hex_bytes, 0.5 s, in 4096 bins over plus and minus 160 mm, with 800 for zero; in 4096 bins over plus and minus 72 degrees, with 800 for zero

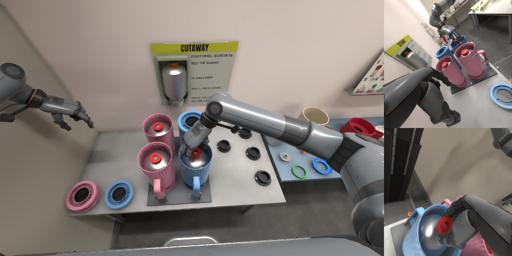R 15 564 317, 0 100 1, -84 0 -55, 38, tips 17 19 123, 26 74 125, 6 73 125, -13 42 56. L -432 492 392, 0 100 0, -96 0 -27, 43, tips 17 -5 124, 27 -87 125, 6 -44 74, -13 -41 66. Base. Camera 869, 0 79 61, 100 0 0

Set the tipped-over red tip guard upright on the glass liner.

80480294E800800800C358008008008008008008008008008008008008008008008008008008D8800800800800800800800800800800800800800800800
